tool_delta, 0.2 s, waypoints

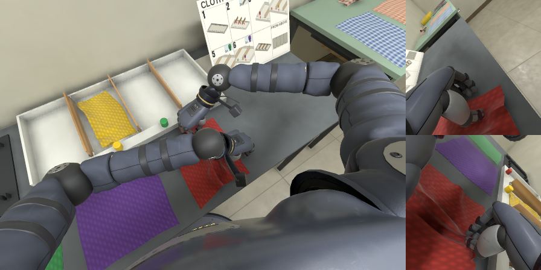R -34 570 331, -1 100 -1, -84 -2 -54, 0, tips 15 33 123, 20 48 125, 4 45 124, -13 47 122, -27 49 109. L 114 568 244, 4 100 3, -84 5 -54, 34, tips 14 -20 125, 21 -68 125, 4 -68 125, -13 -69 122, -28 -71 109. Base. Head -22 60. Camera 579, 0 87 50, 100 0 0

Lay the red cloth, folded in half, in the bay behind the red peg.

R500500500500500500500t501510497i500496498m500498499r500500500l500500500 L501487503501500500483t502492499i500500500m500500500r500500500l500500500 B500500500 E501500
